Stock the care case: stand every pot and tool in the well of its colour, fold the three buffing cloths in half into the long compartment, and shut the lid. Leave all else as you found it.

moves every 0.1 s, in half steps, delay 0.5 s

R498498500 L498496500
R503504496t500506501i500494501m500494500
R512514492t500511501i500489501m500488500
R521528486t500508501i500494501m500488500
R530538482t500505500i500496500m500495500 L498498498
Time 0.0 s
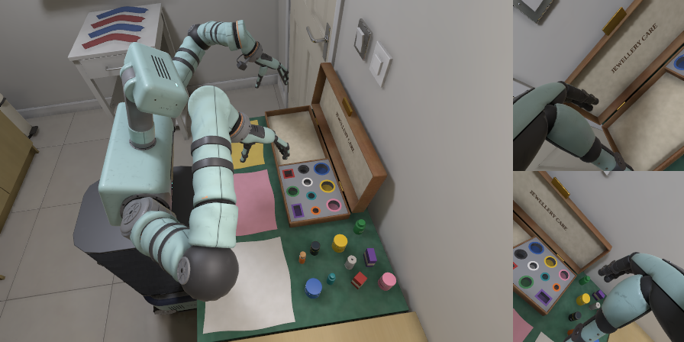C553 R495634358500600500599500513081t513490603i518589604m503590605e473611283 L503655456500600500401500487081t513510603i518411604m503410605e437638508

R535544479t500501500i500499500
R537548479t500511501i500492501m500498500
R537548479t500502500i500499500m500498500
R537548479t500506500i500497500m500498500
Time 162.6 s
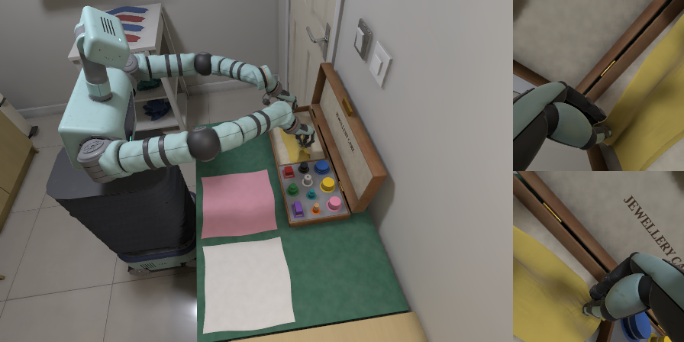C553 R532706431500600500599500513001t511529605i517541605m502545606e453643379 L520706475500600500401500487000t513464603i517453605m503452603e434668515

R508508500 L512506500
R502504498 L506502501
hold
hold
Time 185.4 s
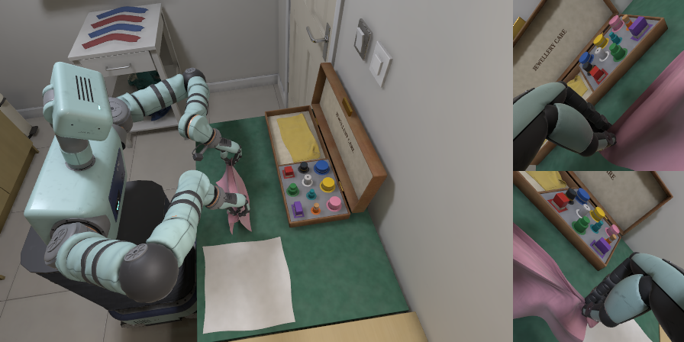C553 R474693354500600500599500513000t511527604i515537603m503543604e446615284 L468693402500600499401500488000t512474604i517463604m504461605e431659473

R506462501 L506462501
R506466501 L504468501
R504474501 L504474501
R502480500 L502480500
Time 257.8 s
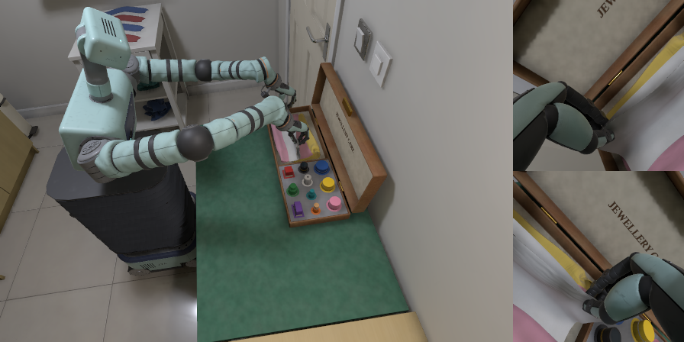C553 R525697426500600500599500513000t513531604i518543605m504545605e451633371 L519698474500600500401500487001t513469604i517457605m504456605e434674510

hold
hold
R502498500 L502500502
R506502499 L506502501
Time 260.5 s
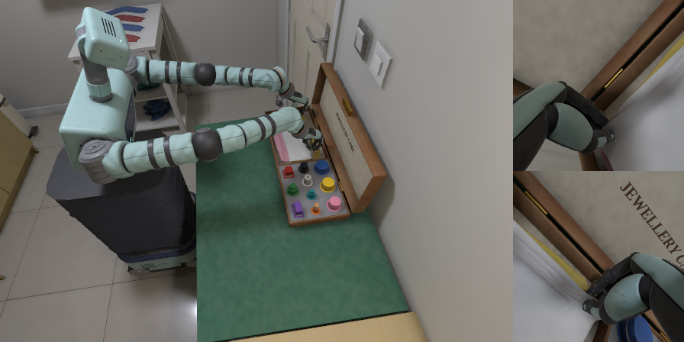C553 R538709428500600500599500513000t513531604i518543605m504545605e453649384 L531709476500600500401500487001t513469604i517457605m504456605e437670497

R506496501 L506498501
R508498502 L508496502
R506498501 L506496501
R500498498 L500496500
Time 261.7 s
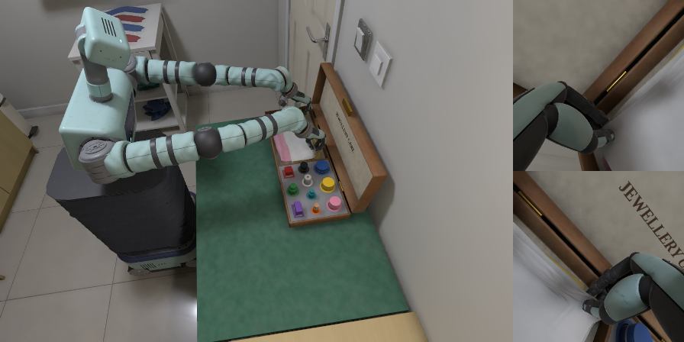C553 R541709428500600500599500513000t513531604i518543605m504545605e453653389 L534709476500600500401500487001t513469604i517457605m504456605e438665491

hold
hold
hold
Rt501509497i499495498m500498499 Lt501491497i500506498m500502499
R492494498t500499499i499505500m500506500 Lt500501499i500495500m500494500
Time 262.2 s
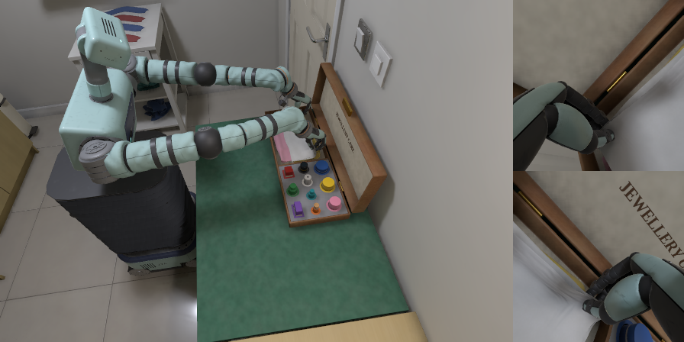C553 R541709429500600500599500513000t513531604i518543605m504545605e453653389 L534709476500600500401500487001t513469604i517457605m504456605e438665492

Rt500488501i499516501m500514501 Lt500512501i500484501m500484501
Rt499484501i500519500m500514500 Lt499515501i500482500m500486500
Rt499485501i500515500m500513500 Lt499514501i500484500m500487500
Rt500492500
Lt500503500
hold
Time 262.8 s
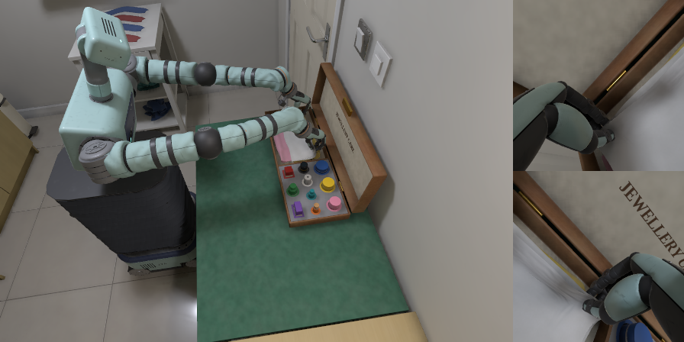C553 R541709428500600500599500513001t513531603i518544605m503546605e453653389 L534709476500600500401500487002t513470603i518456605m504454605e438666493

hold
hold
L492494500
hold
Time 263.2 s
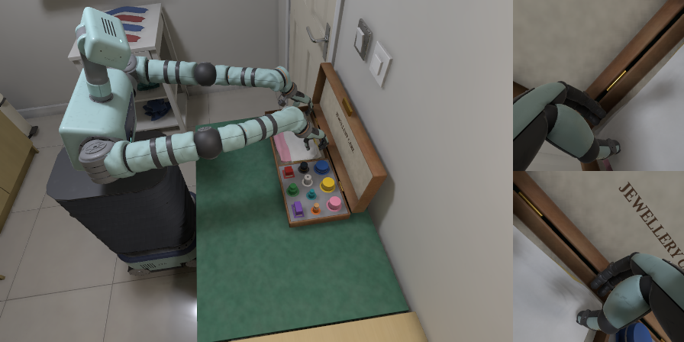C553 R541709428500600500599500513034t512516604i518563605m503562605e453653389 L534709476500600500401500487034t512484604i517437605m504438605e438666493

hold
R492494498
L492494500
hold
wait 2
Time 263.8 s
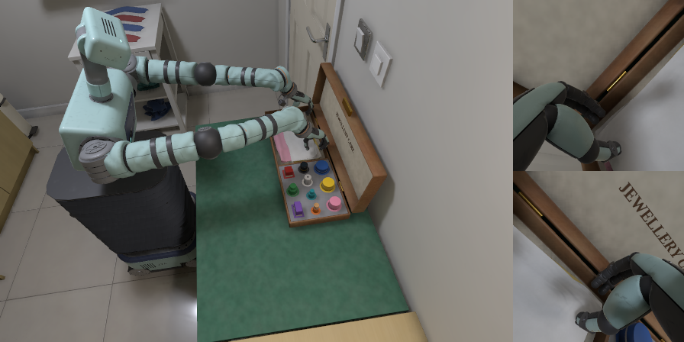C553 R541709429500600500599500513036t513515604i518563605m503564605e453653389 L534709476500600500401500487036t512485604i517436605m504437605e438666493

R492486498 L491484502500500498500
R492476498498500498500 L489472502
R490468498499500496500 L487460501499500496500
R488464498501500496500 L482454500499500494500
R488458498501500496500 L471454500
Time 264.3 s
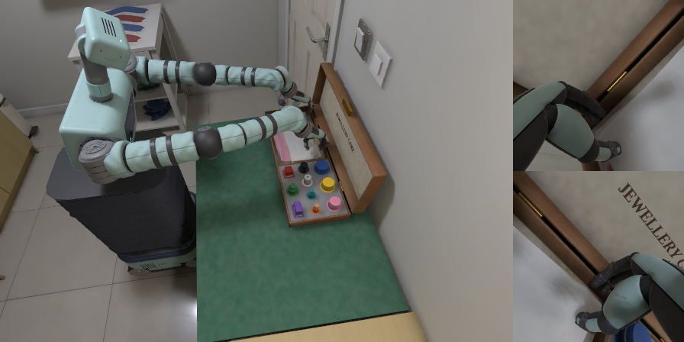C553 R541708428500600500599500513036t513515604i518563605m503564605e453652389 L534709476500600500401500487036t512485604i517436605m504437605e438666493

R484458497501500494500 L463456500501500496500
R483458494502500492500 L457460501501500496500
R481458494502500492500 L453464500500500498500
R477460493502500492500 L451466500500500498500
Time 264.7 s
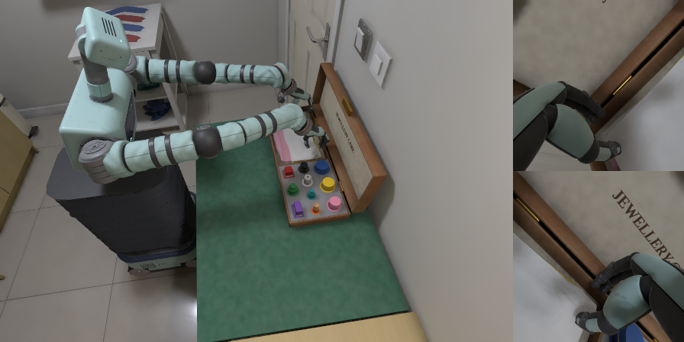C553 R541705428501600500599499513036t513515604i518563605m503564605e453649387 L533704476502600500401502487036t512485604i517436605m504437605e438666496

R477460493502500492500 L453464500500500498500e491504533
R479460494501500494500 L455464501500500498500
R479462494499500494500 L455466501500500498500
R481466494499500494500 L459468500
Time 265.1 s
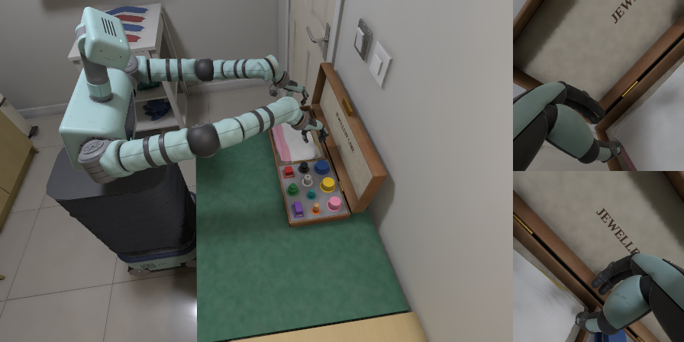C553 R538695428507600501599493513036t513515604i518563605m503564605e452639379 L525694476506600501401506487036t512485604i517436605m504437605e435671509

R482470496501500494500 L463472500500500500500
R486474497 L472478498
R491482496500500498500 L482484500500500500500
R494490499 L490490500
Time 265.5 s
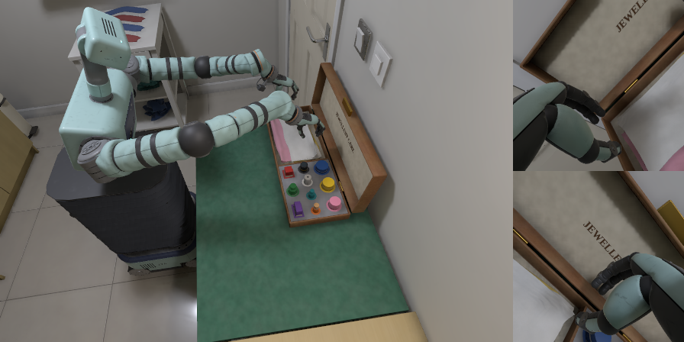C553 R535688427512599502598488513036t513515604i518563605m503564605e451633374 L517687476509600501401509487036t512485604i517436605m504437605e434672515

hold
hold
hold
hold
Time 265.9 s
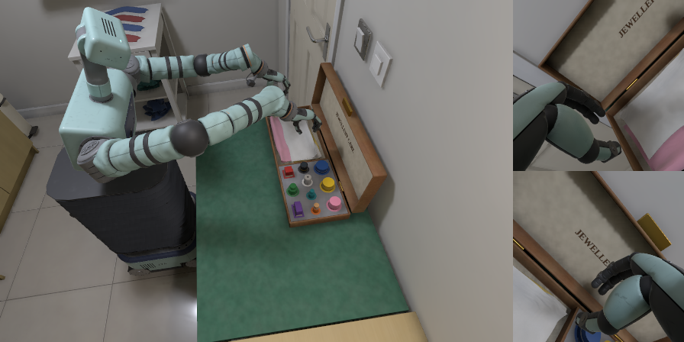C553 R532682426517599502598483512036t513515604i518563605m503564605e449627370 L509682476510599501401510487036t512485604i517436605m504437605e432673519

hold
R500496500 L500498498
L502498498
R500498500 L500496498
R498498500
hold
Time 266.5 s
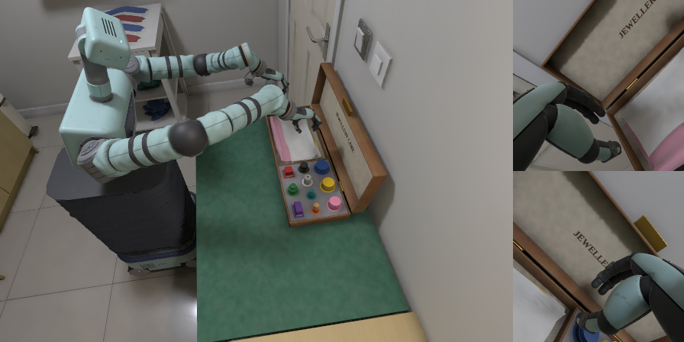C553 R531681426517599502598483512036t513515604i518563605m503564605e448627370 L508681477510599501401510487036t512485604i517436605m504437605e432673519

hold
B500498500
B501490500
B502478500
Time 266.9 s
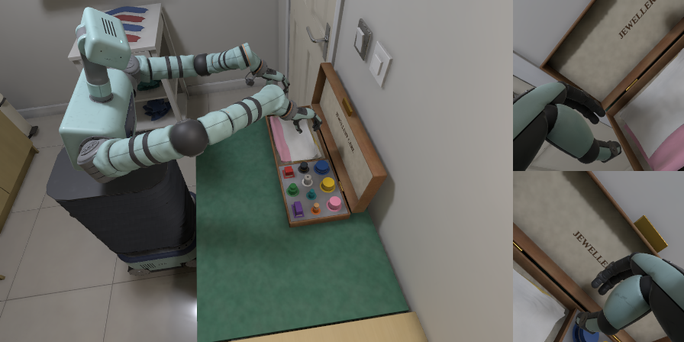C553 R532681426517599502598483512036t513515604i518563605m503564605e449627370 L509681476510599501401510487036t512485604i517436605m504437605e432672519

B502467500
B503457500
B504448500
B504441501
B504438501
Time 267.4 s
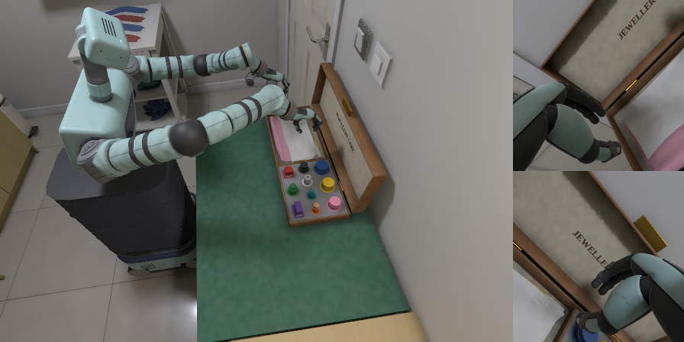C553 R532681425517599501598483512036t513515604i518563605m503564605e449627368 L509681475510599501401510487036t512485604i517436605m504437605e433672517

B505436500
B505438500
B504441500
B503447500
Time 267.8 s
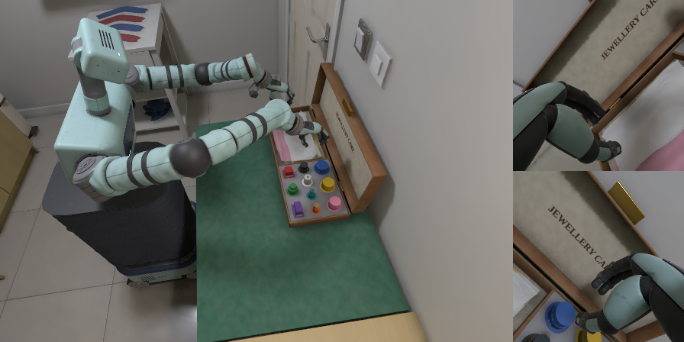C553 R536681406517599502598483512036t513515604i518563605m503564605e453627350 L513681456510599501401510487036t512485604i517436605m504437605e436672499

B503455500
B503465500
B502477500
B501489500
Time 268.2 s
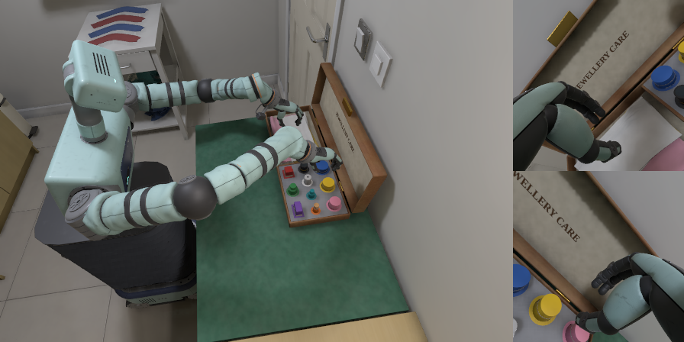C553 R542681379517599502598483513036t513515604i518563605m503564605e458627323 L519681429510599501401510487036t512485604i517436605m504437605e442672472

hold
hold
hold
hold
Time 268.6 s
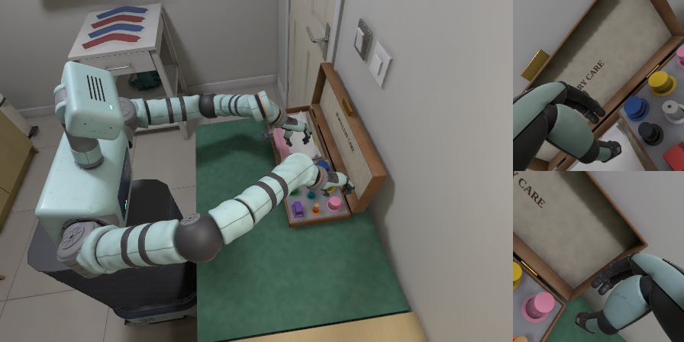C553 R546681358517599502598483513036t513515604i518563605m503564605e462627304 L523681409510599502401510487036t512485604i517436605m504437605e446672452

hold
hold
hold
R485496495t500499500i500502500m500502500 L501488506500500498500
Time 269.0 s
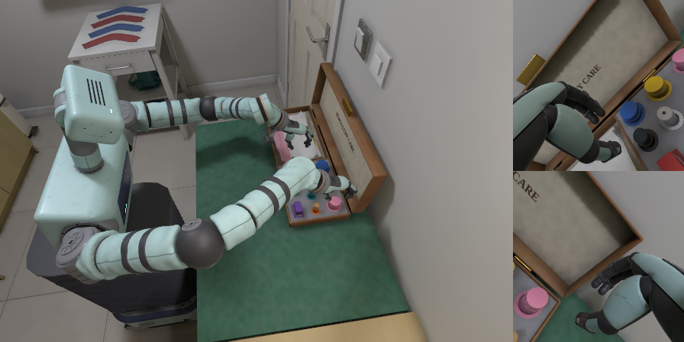C553 R546681357517599502598483513036t513515604i518563605m503564605e463627301 L523681408510599501401510487036t512485604i517436605m504437605e446672449

R471496484t500493500i500507500m500507500 L508478510501500496500
R460494475500500502500t500487500i500512500m500512500 L514470513502500492500
R453494472t500483500i500516500m500516500 L517464516500500490500
R445494470t500483500i500517500m500518501 L519460518500500490500
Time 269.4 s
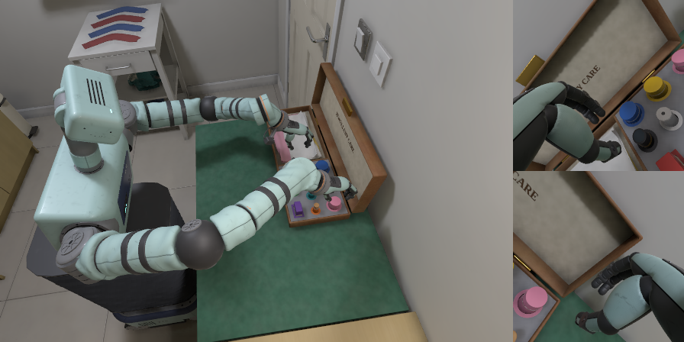C553 R546681356517599502598483513036t513515604i518563605m503564605e463627301 L523681407510599501401510487036t512485604i517436605m504437605e446672449

R443496468499500504500t500486499i500513499m500515500 L520458521502500490500
R444494466i500507499 L522458521502500490500
R442494465t500496499 L522458521500500490500
R443494468499500504500m500501500 L520458521500500490500
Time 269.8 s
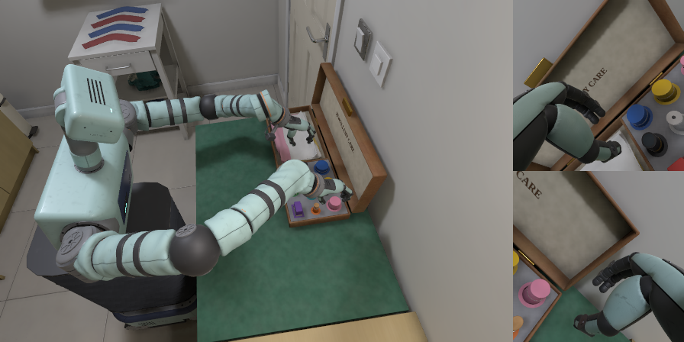C553 R541681354517599502598483513048t513509604i518570605m503570605e461624296 L526678409513599502402513487036t512485604i517436605m504437605e447670450

R443496468 L522458521502500488500
R441498469499502504500i500501500 L524460521502500488500
R441500469 L526464520500500490500
R443500470499500504500 L531464519500500490500
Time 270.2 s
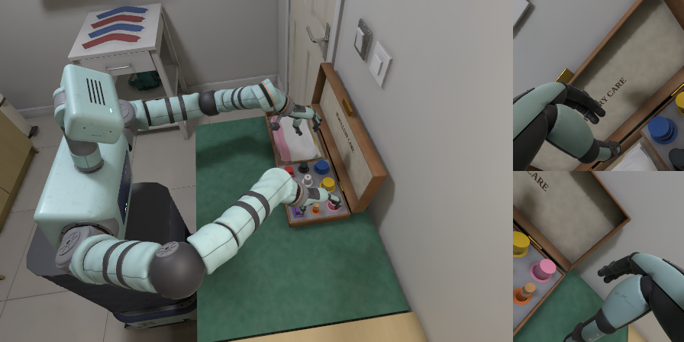C553 R530680347516599502598484513081t513491604i518587605m503589605e456619285 L531669414520598503403520487036t512485604i517436605m504437605e447666450

R443502470499500506500 L533468519502500490500
R443502470 L535472518502500492500
R443502470499500504500 L539474516500500490500
R443500472499500504500 L541480517
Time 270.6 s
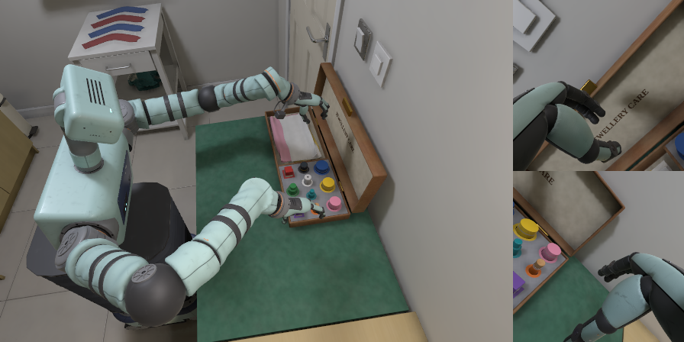C553 R518680340514599502598485512081t513489603i518589604m503590605e450616275 L537661419527596504405527488036t512485604i517436605m504437605e448661450

R443502472499500506500 L542486515501500494500
R448502473 L539496510501500494500
R454500476499500504500 L534504505
R465500482e481500484 L523506505
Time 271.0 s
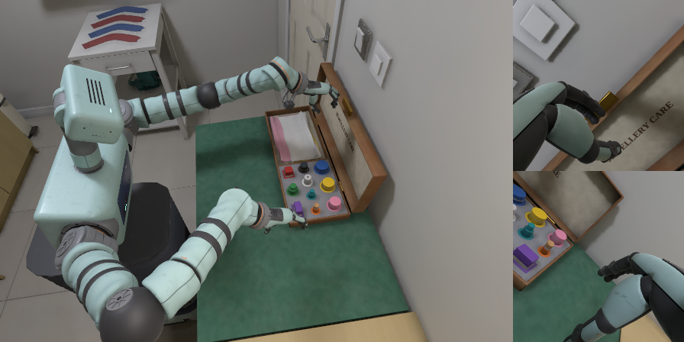C553 R505681333512599501598487512081t513489603i518588605m503590605e443616266 L545654423533594504406533488036t512485604i517436605m504437605e449655446

R476500489 L514504503
R487498495 L504502503
hold
hold
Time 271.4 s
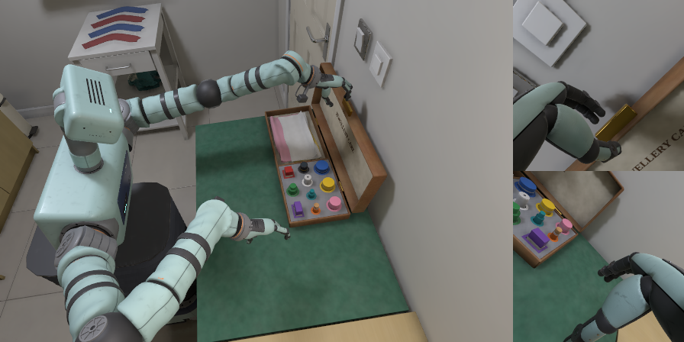C553 R494682326510599501599490513081t513489603i518588605m503590605e436617257 L555652426536593504408537488036t512485604i517436605m504437605e451648439

hold
hold
R496496501
L492502500
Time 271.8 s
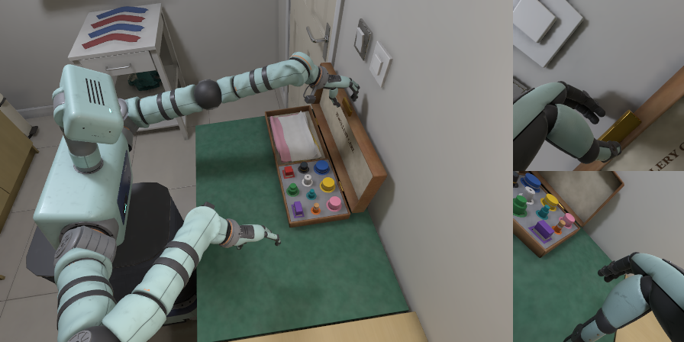C553 R488682323509600501599491513081t513489603i518588605m503590605e432618254 L560653426537593504408537488036t512485604i517436605m504437605e452643431

L492508500
L493514503
L494520501
L492522500
L492514500
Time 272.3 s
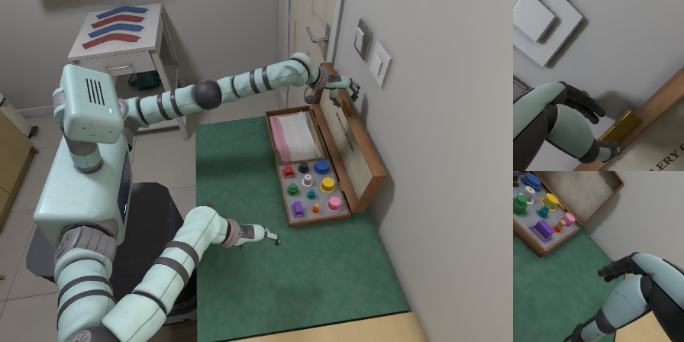C553 R488682323509600501599491513081t513489603i518588605m503590605e432618254 L560653426537593505408537488036t512485604i517436605m504437605e452643431

L493506503
L494500501
hold
hold
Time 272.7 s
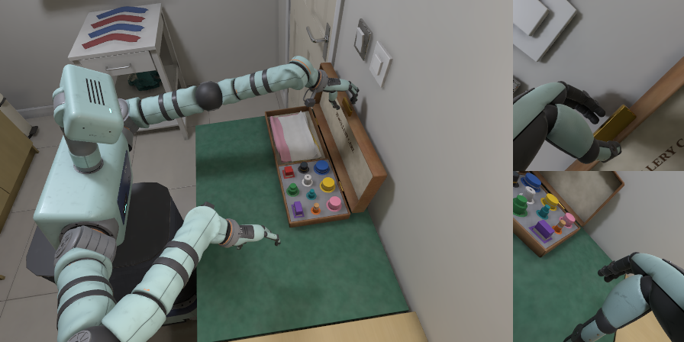C553 R488682323509600501599491513081t513489603i518588605m503590605e432618254 L560657426537593505408537488036t512485604i517436605m504437605e452646433

hold
hold
hold
L491498502
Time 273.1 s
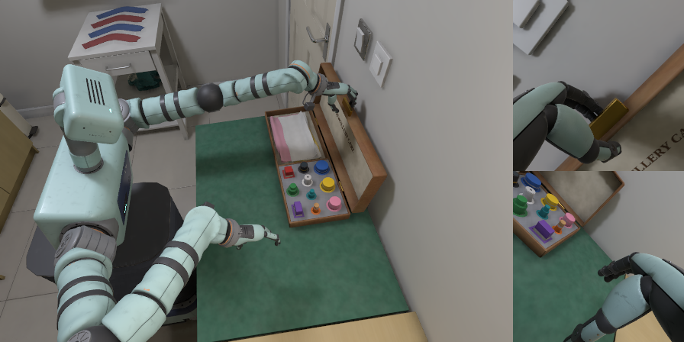C553 R488682323509600501599491513081t513489603i518588605m503590605e432618254 L560659426537593505408537488036t512485604i517436605m504437605e452649435

hold
L491498502
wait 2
L492496500t500496500i500502500m500503500
L488494500t500494500i500508500m500505500
L486492499i500504500
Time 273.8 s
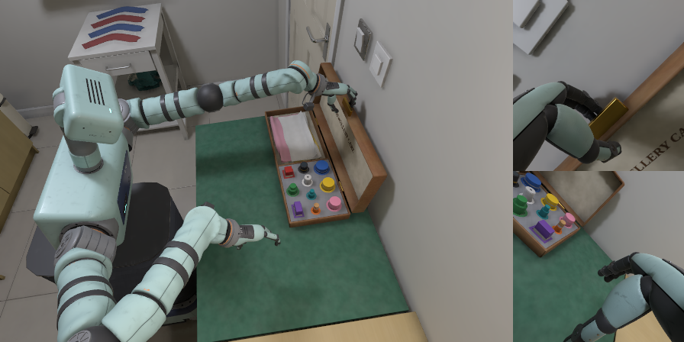C553 R488682324509600501599491513081t513489603i518588605m503590605e432618254 L560659426537593505408538488036t512485604i517436605m504437605e452649435

L484492499t500495500i500504500m500499500
L480492500t500496500i500498500m500498500
L476492499t500499500i500501500m500501500
L472492498t501496499i500505499m500504499
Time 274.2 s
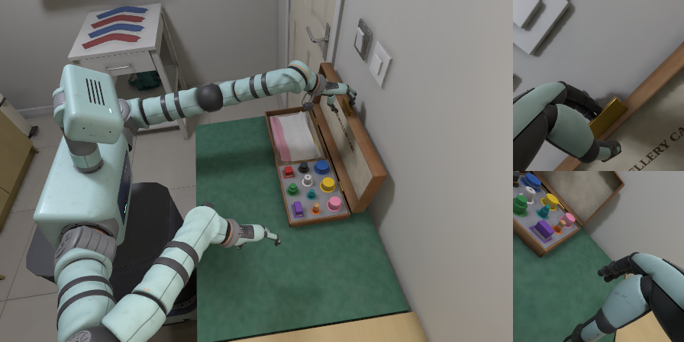C553 R488682323509600501599491513081t513489603i518588605m503590605e432618254 L559659426537593505408537488033t512483604i517437605m504438605e452650436

L470492498t501492498i500509499m500506499
L468494497t501490497i500509498m500505499
L465496499t501490497i500508498m500505499
L465496499m500504499e493512525
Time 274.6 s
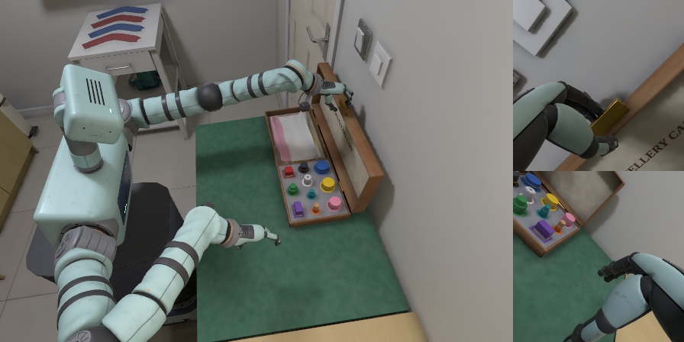C553 R488682323509600501599491513081t513489603i518588605m503590605e432618254 L556658426537593505408538488026t513478604i517439605m504439605e451652440

L468498497t500496499i500504499
L468500497500500500500i500504499m500502500
L466500497500500498500m500502500
L466502497501500496500t500499500i500503499
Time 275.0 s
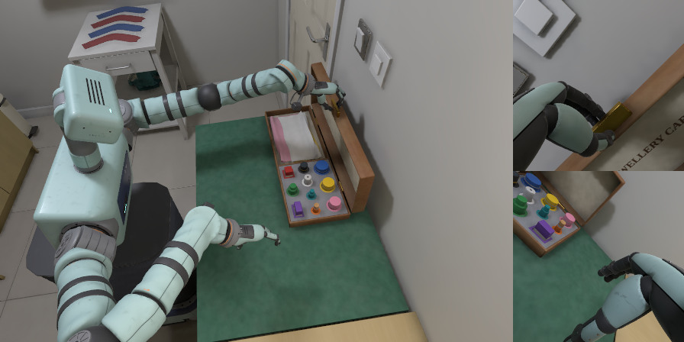C553 R488682324509600501599491513081t513489603i518588605m503590605e432618254 L550657425538593505408538488011t514470602i517447604m504445604e450657445

L466502497500500492500t500501501i500501501m500500501
L468504497500500490500t500502501i500500501
L468506497502500492500t499502501i500499501
L466508497502502492500t499502501
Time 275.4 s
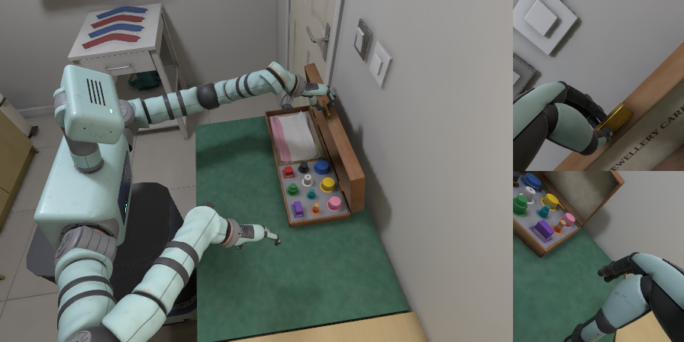C553 R488682324509600501599491513081t513489603i518588605m503590605e432618254 L543658425538592505408538488006t514467602i518449604m504448604e448660451

L466510495500502490500t499504501i500498500m500498500
L466512497500500490500t500506501i500497500m500497500
L466512497502500490500
L470510498502500490500
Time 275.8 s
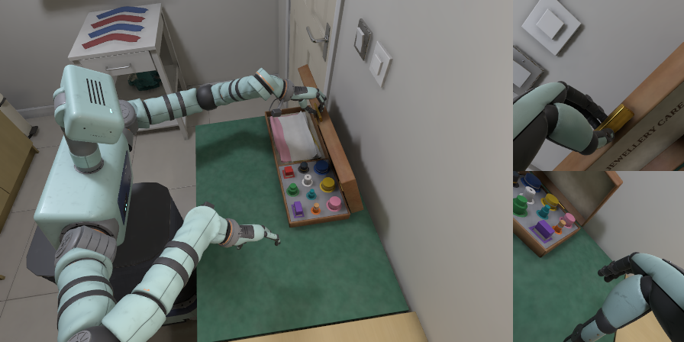C553 R488682324509600501599491513081t513489603i518588605m503590605e432618254 L537659424544590506411544488008t514469603i518449605m504448605e444666457

L476510499502500492500
L484506499
hold
L498496500
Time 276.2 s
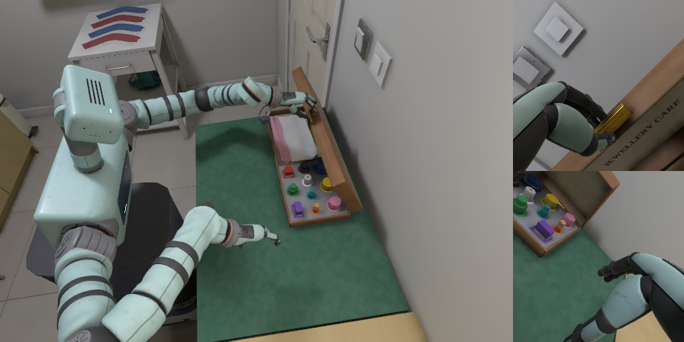C553 R488682324509600501599491513081t513489603i518588605m503590605e432618254 L529662423552585506415552489016t513474604i518446605m504446605e439673463

hold
hold
hold
L500496500
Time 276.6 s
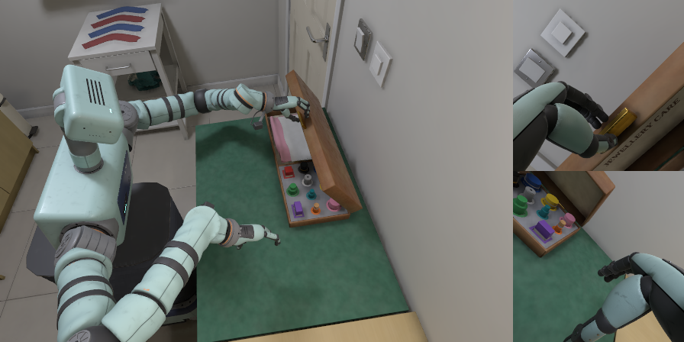C553 R488682324509600501599491513081t513489603i518588605m503590605e432618254 L526664422555583507417555490018t513476604i518446605m504445605e437676465

hold
L500498500t500499500
hold
L498496500
hold
L496498499499500496500t500506500i500493500m500494500
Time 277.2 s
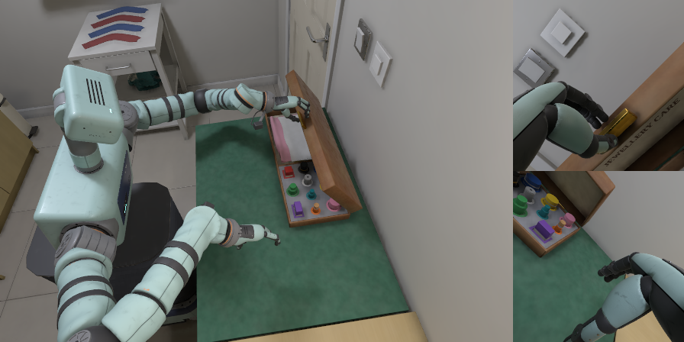C553 R488682324509600501599491513081t513489603i518588605m503590605e432618254 L526664422555583507417555490018t513476604i518446605m504445605e438676465

L490504500500500492500t500513500i500488500m500488500
L488506500502500492500t500518499i500484500m500484500
L488504500502500492500t500518499i500482500m500482500
L486504499500500492500t500517500i500483500m500482500e490508510
L484504499500500490500i500488500
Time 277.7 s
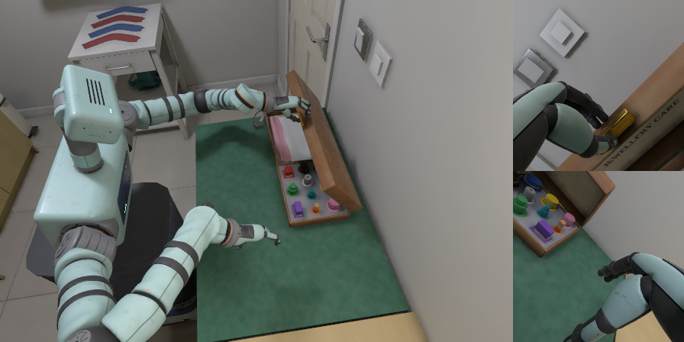C553 R488682324509600501599491513081t513489603i518588605m503590605e432618254 L526664422555583507417555490019t513477605i518446605m504445605e438676464

L484506499502500490500
L486506499502500490500t500502500
L486506499500500490500
L484506499500500490500
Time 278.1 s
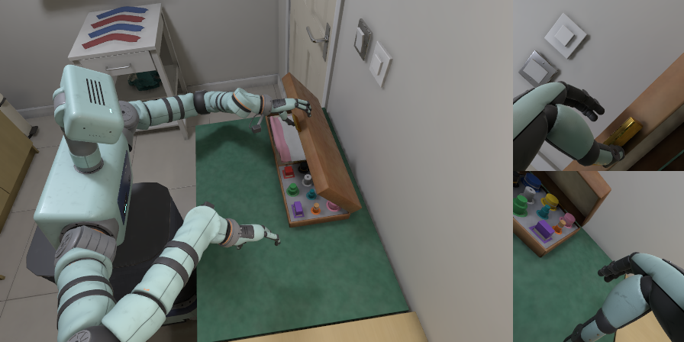C553 R488682324509600501599491513081t513489603i518588605m503590605e432618254 L525665422559580508421560490052t513493604i518429605m504429605e436679466

L484508499502500490500
L486508499
L488508500t500499500
L488510498
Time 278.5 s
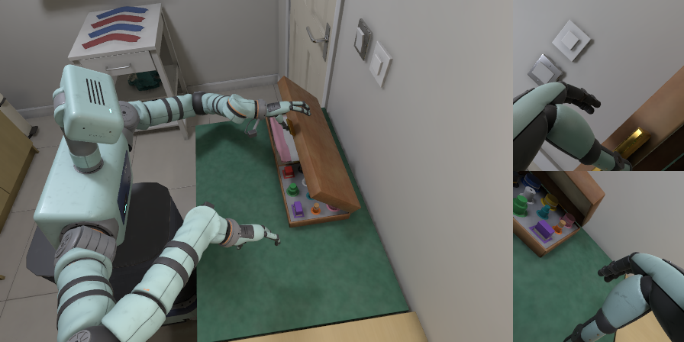C553 R488682324509600501599491513081t513489603i518588605m503590605e432618254 L522667422565575508425566491076t513505604i518417605m504417605e433682468

L486512499t500498500
L486512499
L486512499
L486516499
